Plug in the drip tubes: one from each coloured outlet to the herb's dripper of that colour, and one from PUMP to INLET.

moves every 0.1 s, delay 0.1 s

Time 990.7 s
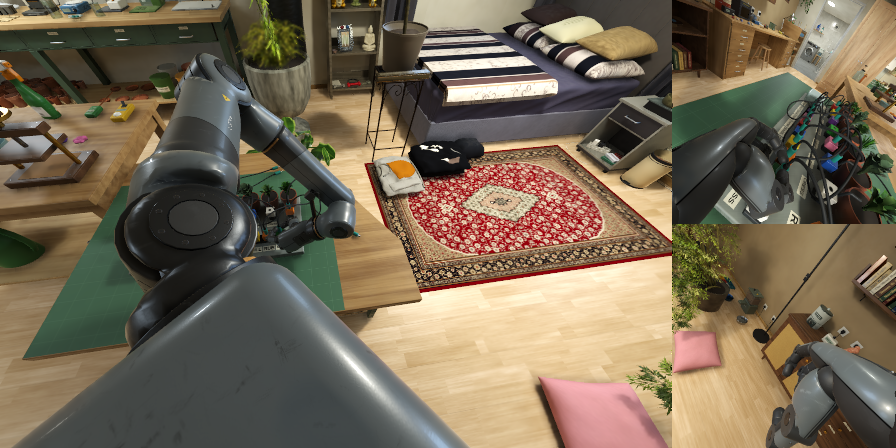C555 R621585235500600500557500418028t517516608i527577609m506544575r487540567e603515171 L458642343446552566566477572000t517465607i525442609m506456568r487460561e451549346 E543554

L500500500t504480488i498521484m500500497r500499498
L499500500t505476485i498525480
Lt506474484i498526478m500499498r500499498
L499501500i498526478r500499498
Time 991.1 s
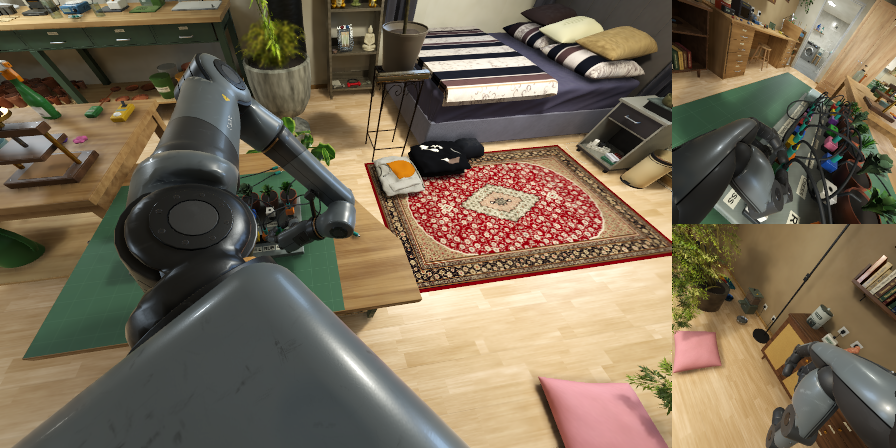C555 R621585235500600500557500418028t517516608i527577609m506544575r487540567e603515171 L458642343446552567566476572000t515464606i525443609m506456565r487459558e450549346 E543554

L500504499
L500508498m500499499r500499499
L500511498
L500513498
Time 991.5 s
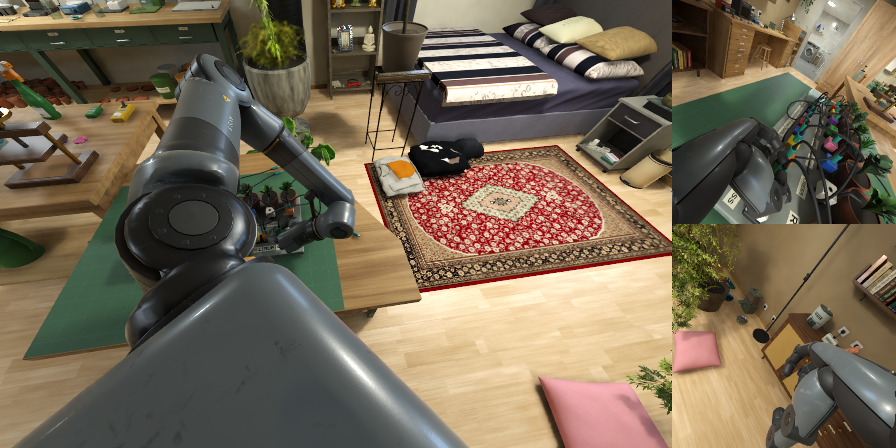C555 R621586235500600500557500418028t517516608i527577609m506544575r487540567e603515172 L458643344446551567566476572000t514464606i525444609m506455564r486458556e451550347 E543554

L501514497
L501514496
L502513496
hold
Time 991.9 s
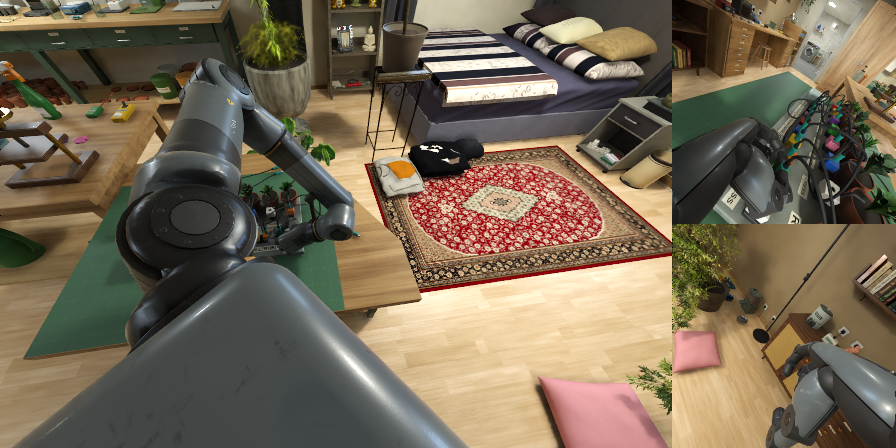C555 R621586235500600500557500418028t517516608i527577609m506544575r487540567e603515172 L457644344445550567566476571000t516465606i525444609m506455563r486457556e452551347 E543554

hold
hold
L501505498499500500500t503485493i499515491
L500501499500500500500t499500500i500501500
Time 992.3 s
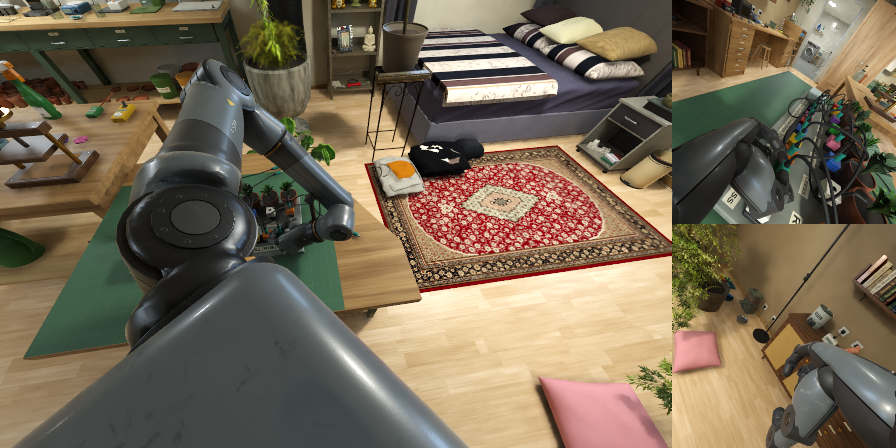C555 R621586235500600500557500418028t517516608i527577609m506544575r487540567e603515172 L457644344446551567566476572000t517465607i525444610m506455563r486457556e452551347 E543554

L500500500t500501500i500499500
L500501500t500502500i500498500
L501501499t500502500i500498500
L502499498t500503500i500498500
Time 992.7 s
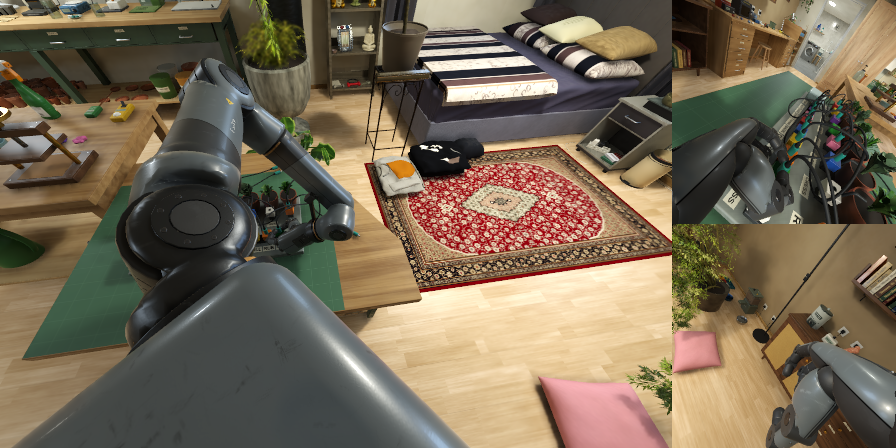C555 R621585235500600500557500418028t517516608i527577609m506544575r487540567e603515171 L458644343446551567566476572003t516467607i525442610m506455563r486457556e452551347 E543554

L505496495i500497499
L507493491t500501500i500498499e507497501
L510487487t501500500i500498499m500501505r500501504
L511483486t501500501m500500506r500502506
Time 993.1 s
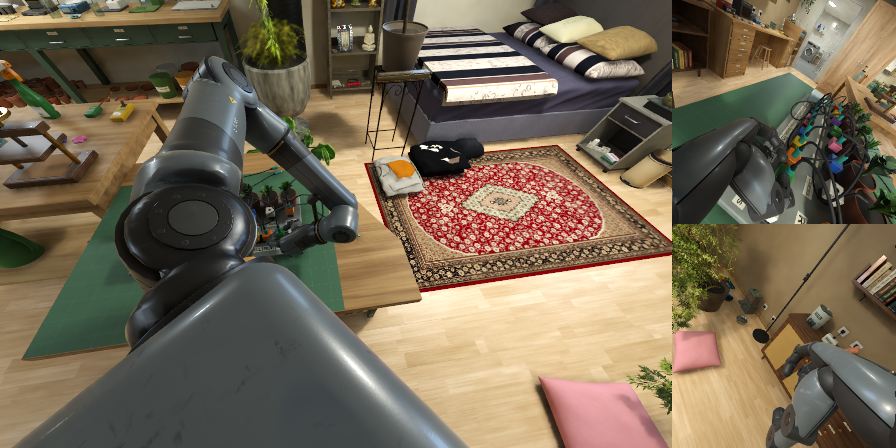C555 R621585235500600500557500418028t517516608i527577609m506544575r487540567e603514171 L461641339446551567566476571006t516469607i525439609m506455565r487458557e454549347 E543554

L507488491m500500506r500502508
Lm500500505
L500500500m500501505r500500504
Lm500501504
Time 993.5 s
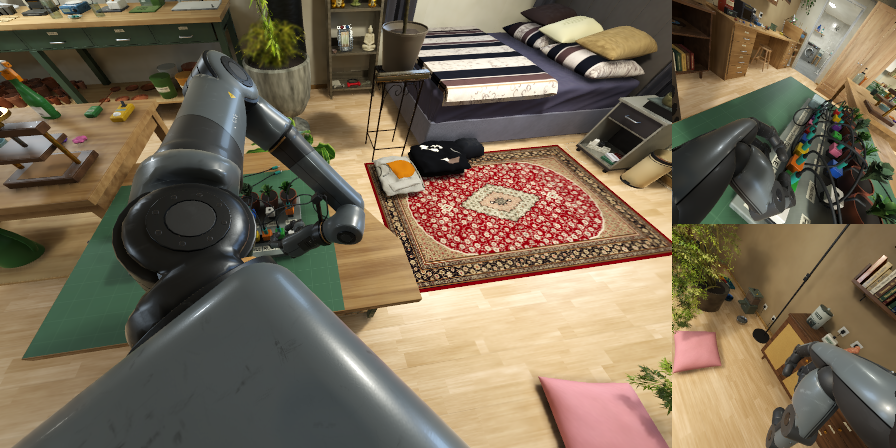C555 R621585235500600500557500418028t517516608i527577609m506544575r487540567e603514171 L462637337446551567566476571006t517469608i525438609m506456572r487460565e454548347 E543554

L500500500
Lr500500501
L504494502
L510484505
L518474508
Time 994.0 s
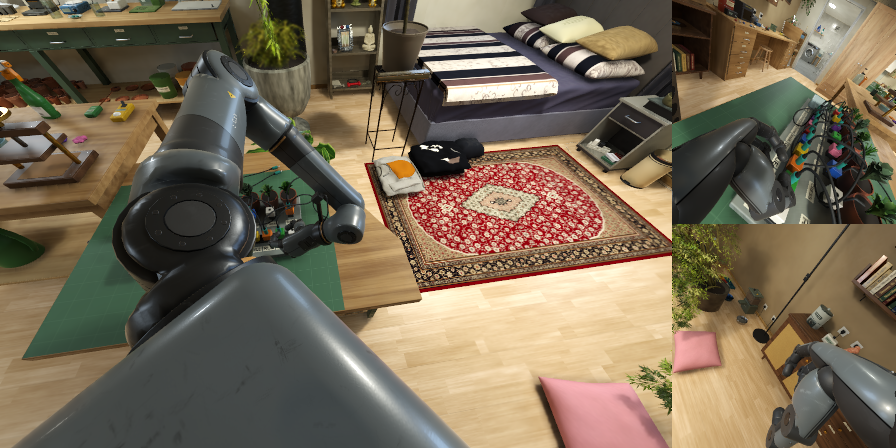C555 R621585235500600500557500418028t517516608i527577609m506544575r487540567e603515171 L464635338446551567566476571006t517469608i525438609m506456575r487460567e454547347 E543554

L524465511
L527460513
L529460514e512475499
L530461515e520469498
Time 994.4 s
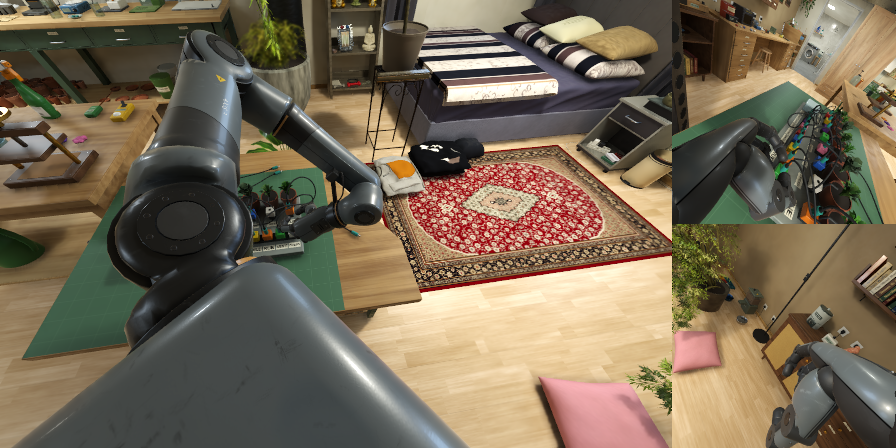C555 R621585235500600500557500418028t517516608i527577609m506544575r487540567e603514171 L474620343446551567566476572006t517469608i525438609m506456575r487460567e456538346 E543554

L532462515e523469496
L533462515e522474495
L533463516e522476494
L530468515e521479494
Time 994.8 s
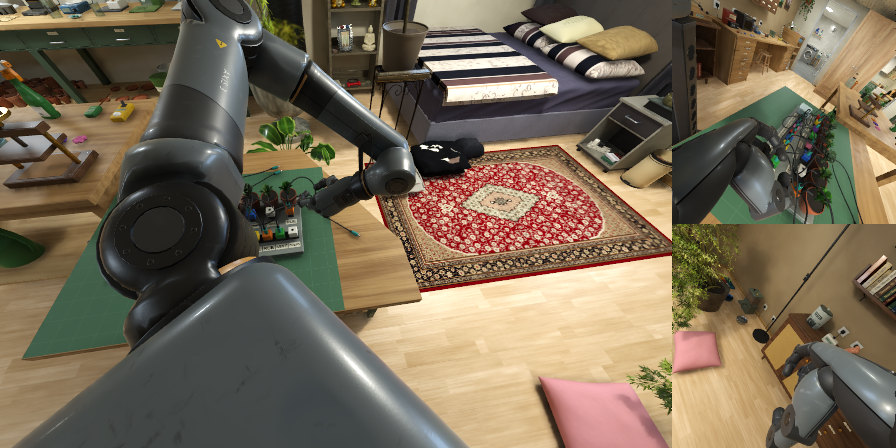C555 R621585235500600500557500418028t517516608i527577609m506544575r487540567e603515171 L488603349445551567566476572006t517469608i525438609m506456575r487460567e465526344 E543554

L525474513e519483494
L517484508e514489496
L508493503
L501499501
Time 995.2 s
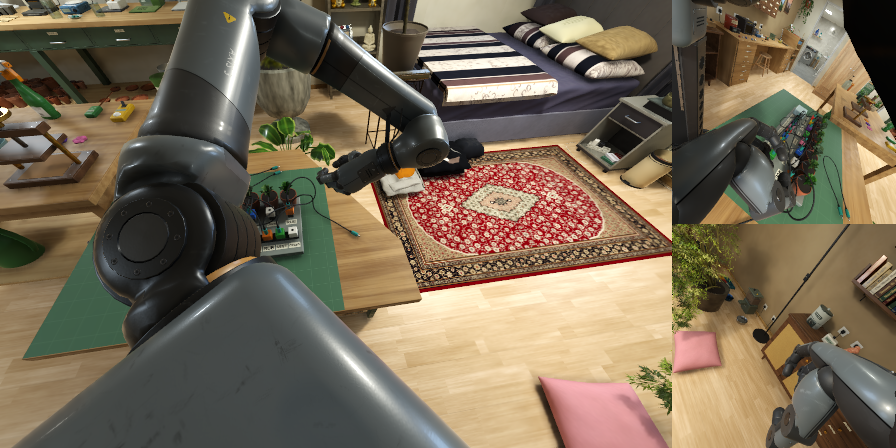C555 R621585235500600500557500418028t517516608i527577609m506544575r487540567e603514171 L498594354445551567566477572006t517469608i525438609m506456575r487460567e471521342 E543554

hold
hold
hold
hold
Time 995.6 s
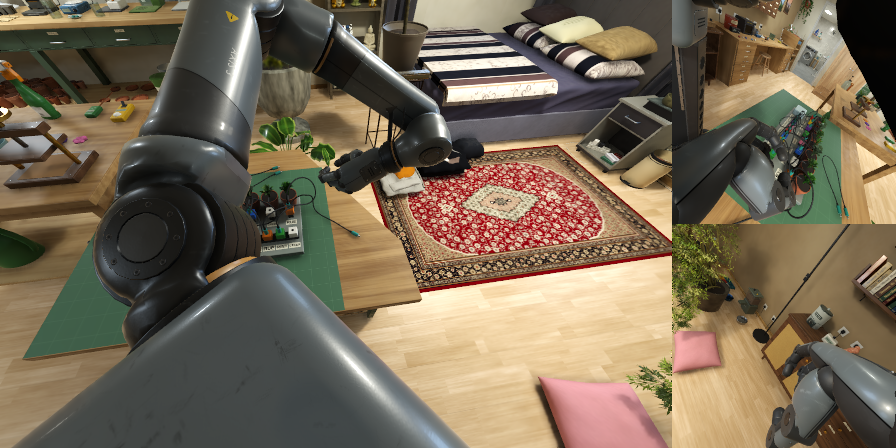C555 R621586235500600500557500418028t517516608i527577609m506544575r487540567e603515171 L498594354445550567566476571006t517469608i525438609m506456575r487460567e471521342 E543554

hold
L500501500
hold
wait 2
L501503499496499497500t500503500i500497500
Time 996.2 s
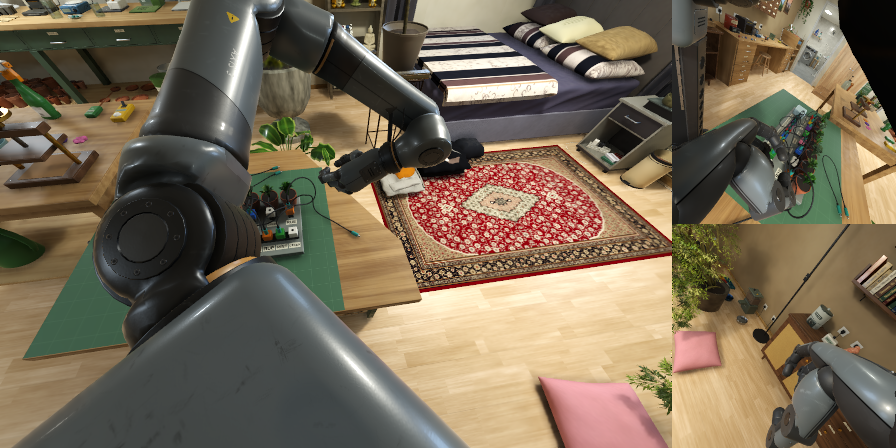C555 R621585235500600500557500418028t517516608i527577609m506544575r487540567e603515171 L498594354445550567566476571006t517469608i525438609m506456575r487460567e471521342 E543554

L503507499493498494500
L504511500490498491500
L505514500488498489500
L506515500487497488500
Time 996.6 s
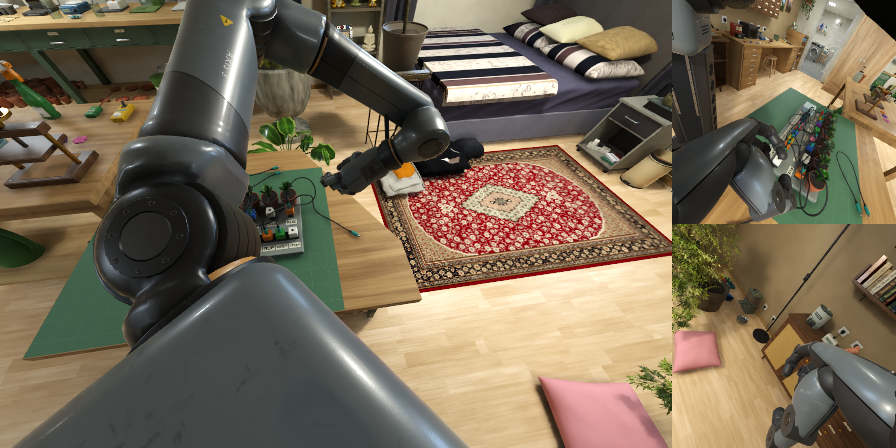C555 R621585235500600500557500418028t517516608i527577609m506544575r487540567e603515171 L500600353450566557561479577010t517472608i526435609m506456575r487460567e467523343 E543554

L506515499487497488500
L506515500487497488500
L506516500487497487500
L505516500487498487500
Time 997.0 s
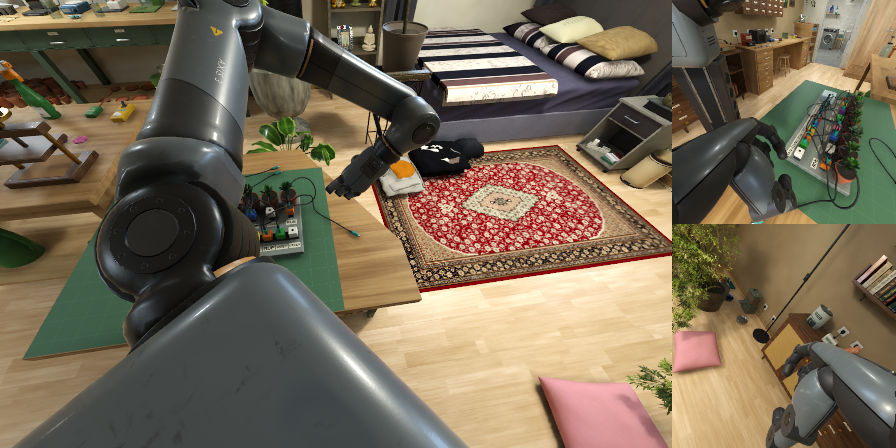C555 R621585235500600500557500418028t517516608i527577609m506544575r487540567e603515171 L503607352462584539553485583010t517472608i526435609m506456575r487460567e462527344 E543554

L505516500488498487500
L505516500488497487500
L505516500488497487500
L505516500488497487500
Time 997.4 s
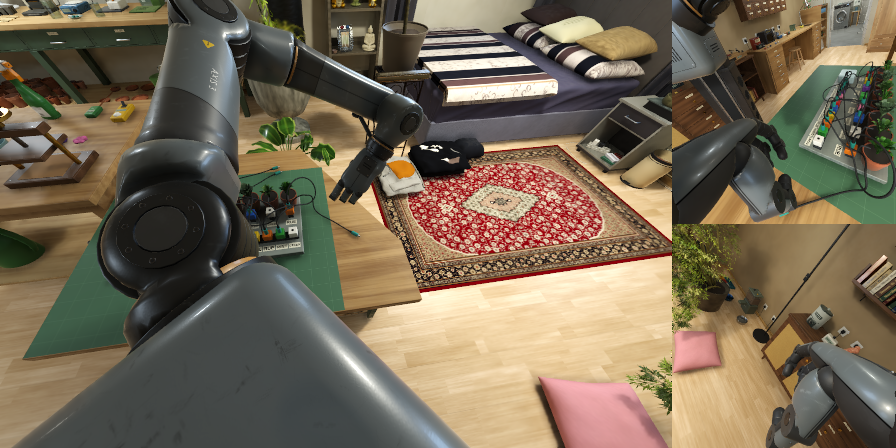C555 R621585235500600500557500418028t517516608i527577609m506544575r487540567e603515171 L506615352478595521547491588010t517472608i526435609m506456575r487460567e457531345 E543554

L505517500488497487500
L505517500488497487500
L505517500489498486500
L505518500489498486500e493509500
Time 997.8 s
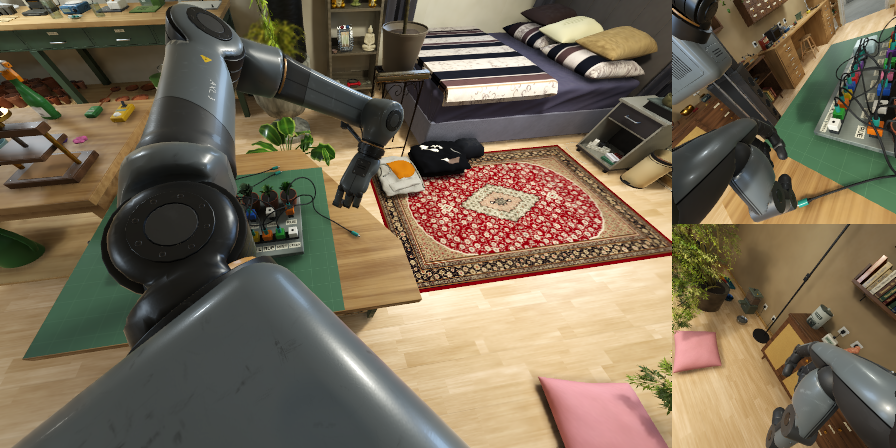C555 R621585235500600500557500418028t517516608i527577609m506544575r487540567e603515171 L509622351497600503543499590010t517472608i526435609m506456575r487460567e453536345 E543554

L505518500489497486500
L505518500489497486500
L505518500489497486500
L504519500489497486500
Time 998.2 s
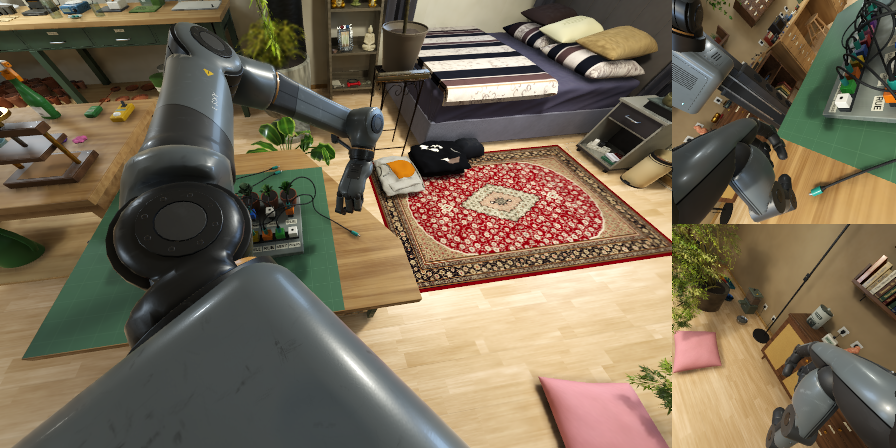C555 R621585235500600500557500418028t517516608i527577609m506544575r487540567e603515171 L512630350517597486539506592010t517472608i526435609m506456575r487460567e450542346 E543554

L504519499490497486500
L505519499490497485500
L505518500490497486500
L504516500492498488500
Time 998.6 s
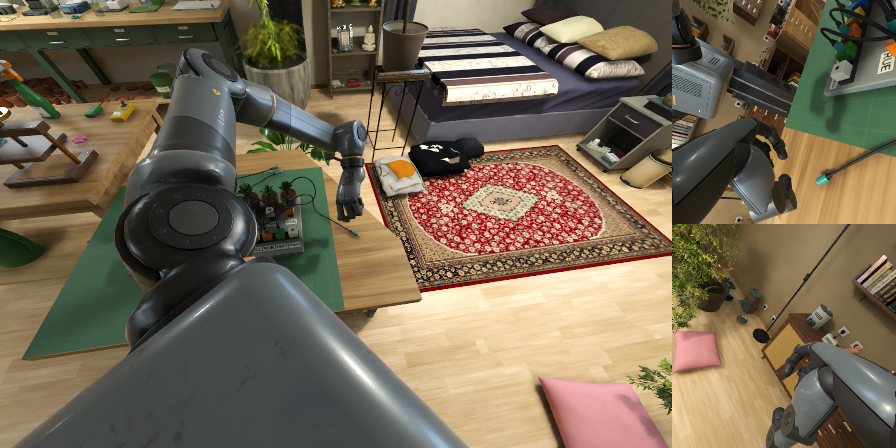C555 R621585235500600500557500418028t517516608i527577609m506544575r487540567e603515171 L515638350538588472536514592010t517472608i526435609m506456575r487460567e449550346 E543554

L503512499494498490500
L501507500
L500502500499500498500
hold
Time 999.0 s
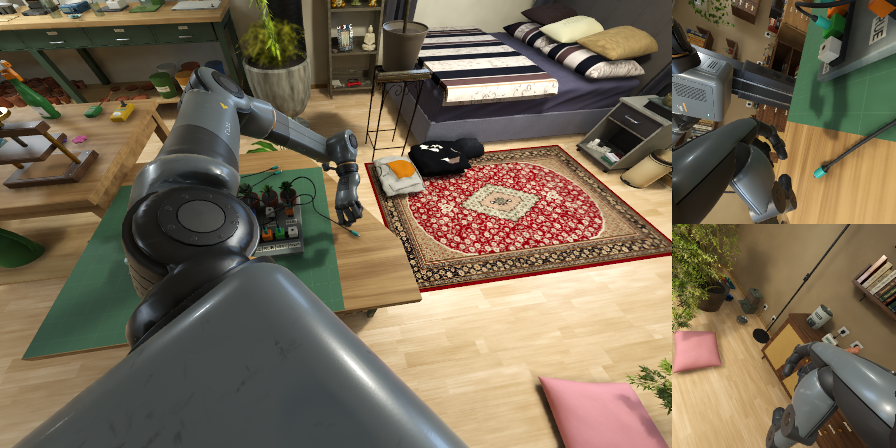C555 R621585235500600500557500418028t517516608i527577609m506544575r487540567e603515171 L516641349547582467536516592010t517472608i526435609m506456575r487460567e449554346 E543554

hold
L502509496501499501500
L503519493
L502527495
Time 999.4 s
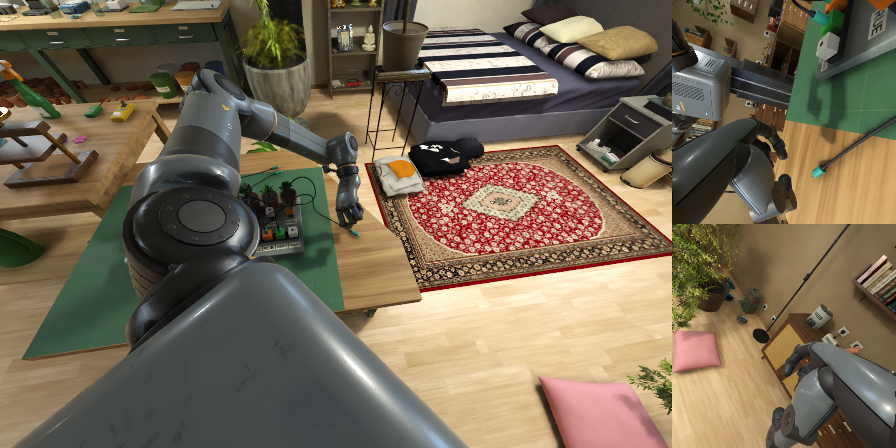C555 R621585235500600500557500418028t517516608i527577609m506544575r487540567e603515171 L517645348546583468536516592010t517472608i526435609m506456575r487460567e450555346 E543554

L501529499
L500526500e511514501
L499520500e508509500
L499514500
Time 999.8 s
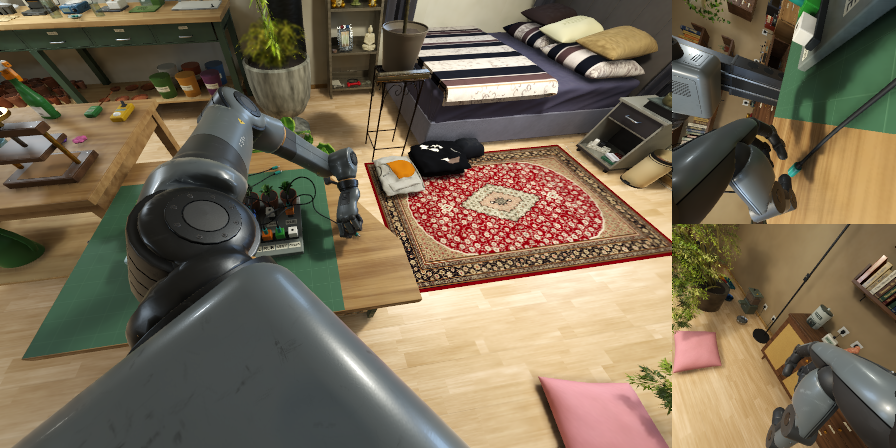C555 R621585235500600500557500418028t517516608i527577609m506544575r487540567e603515171 L517656347547583468536516592010t517472608i526435609m506456575r487460567e454562346 E543554

L500510500
L500505500
hold
hold
L500501500t500495500i499505500
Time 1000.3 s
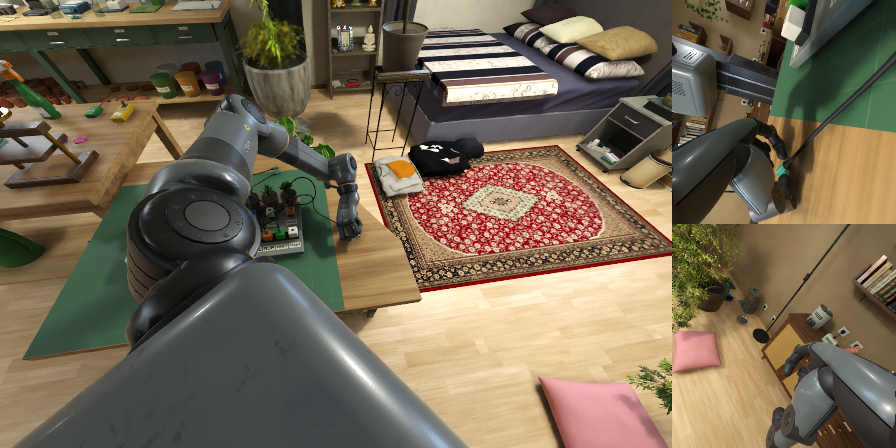C555 R621585235500600500557500418028t517516608i527577609m506544575r487540567e603515172 L517658348547583468535515592010t517472607i526435609m506456575r487460567e455564347 E543554

L501500499
hold
Li499504500
Li499504500
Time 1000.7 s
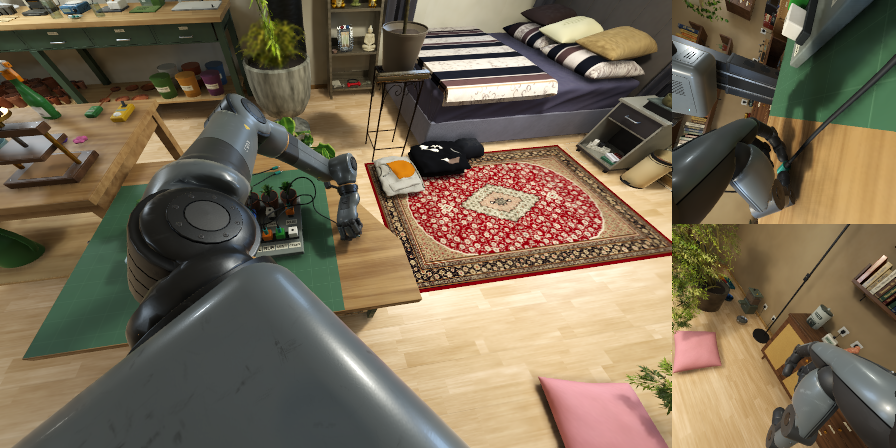C555 R621585235500600500557500418028t517516608i527577609m506544575r487540567e603515171 L517658347546583468535515592002t517467607i525441608m506456575r487460567e455563346 E543554

Lt500498500i499504500
Lt500501500i500499500
Lt501495497i499504497m500500499r500500498
Lt502489494i499510494m500500497r500500497
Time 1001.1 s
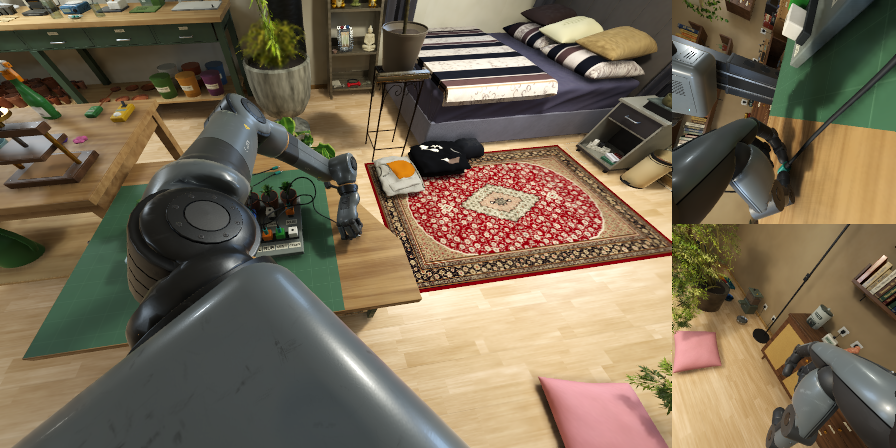C555 R621585235500600500557500418028t517516608i527577609m506544575r487540567e603515171 L517658347546583468535515592001t517467607i525442608m506456574r487460566e455563346 E543554

Lt502487494i499512494
L500500500t501493497i499508496m500500497r500500497
Lt502496498i500505497m500500497r500500497
Lm500500497r500500497
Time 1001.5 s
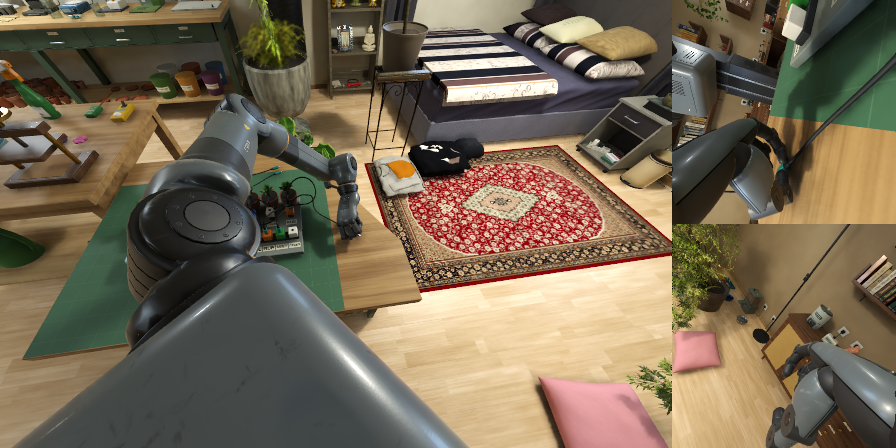C555 R621585235500600500557500418028t517516608i527577609m506544575r487540567e603515171 L517658347546583468535515592000t516466606i525443608m506456570r487459562e455564346 E543554

Lm500500497r500500497
Lt502493499i500507497m500500497
L499497500m500500497r500499497
L494479499502500503500
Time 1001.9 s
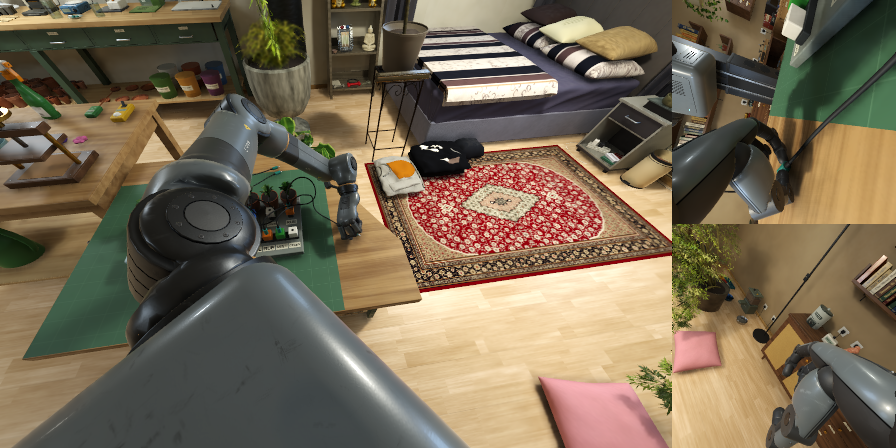C555 R621585235500600500557500418028t517516608i527577609m506544575r487540567e603515171 L517658347546583468535515592000t517465607i525443609m506456566r487459559e455563346 E543554

L488461499505500507500m500500497r500499498
L482459498507500511500t501493497i499508495m500499498r500499499
L478466497509501514500t502492496i499510494m500499498r500499499
L478473497510501516500t502490495i499512493
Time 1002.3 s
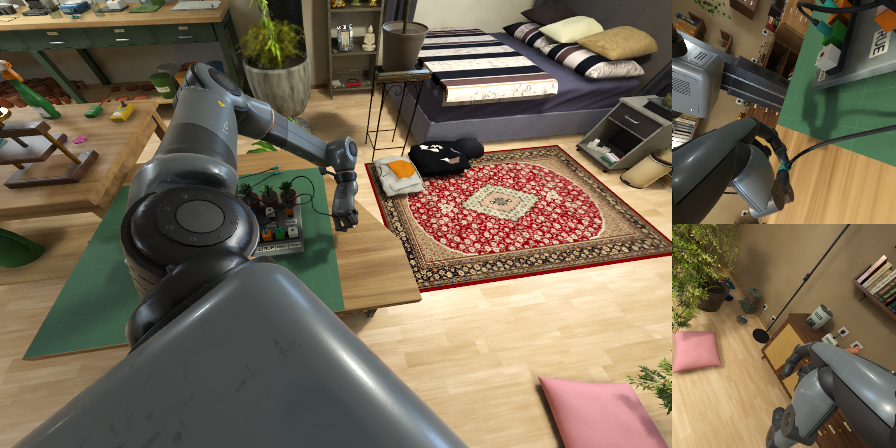C555 R621585235500600500557500418028t517516608i527577609m506544575r487540567e603515172 L510643347533592478534510593000t516465607i525443609m506455564r487458557e446549345 E543554

L478477498510500517500t503488494i499513491
L479480498509500516500t503487493i499514490
L479482498509501516500t504485492i499516489
L480483498510501516500
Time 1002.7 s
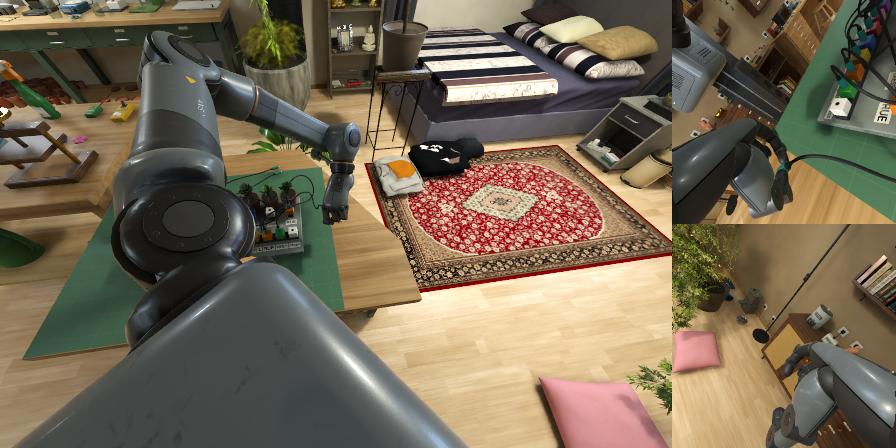C555 R621585235500600500557500418028t517516608i527577609m506544575r487540567e603514171 L499634346510599492533504594000t515464607i525443609m506455563r486458557e441540343 E543554

L481483498510501516500t505485493i499517489
L482483498510500516500i499516489e500487497
L482484498510500516500
L481485498510501516500
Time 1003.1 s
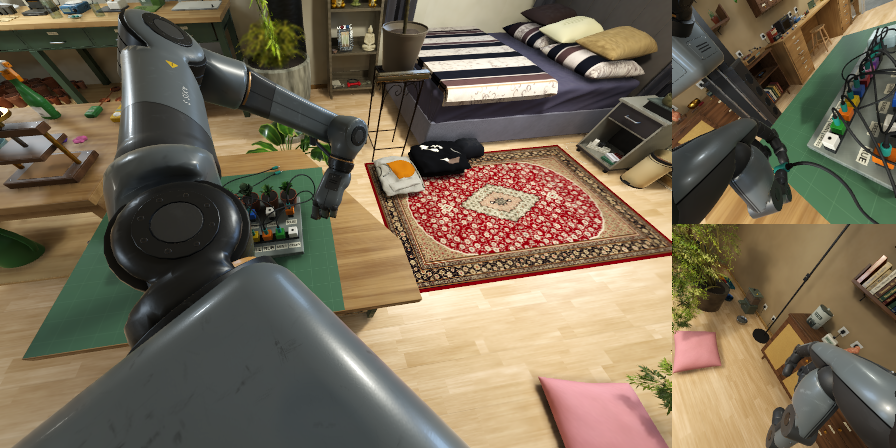C555 R621585235500600500557500418028t517516608i527577609m506544575r487540567e603514171 L490627346487599509534496594000t515464606i525444609m506455563r486458557e440534341 E543554

L480486499510501516500
L479487499510500516500
L478489499510500516500
L477491499510501516500
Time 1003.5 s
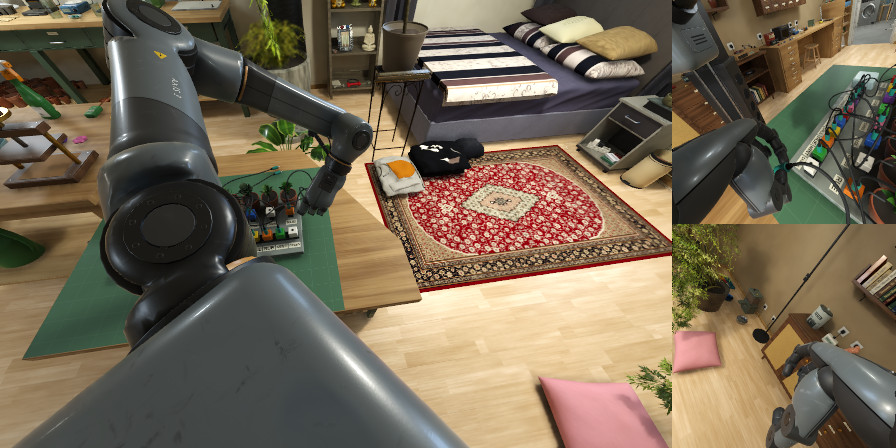C555 R621585235500600500557500418028t517516608i527577609m506544575r487540567e603515171 L480621347465590524537490592000t515464606i525444609m506455563r486458557e439532340 E543554

L476492499510501516500
L474493500510500516500
L472494500510500516500t506487494i499515489
L470495501510500516500t506489495i499514490
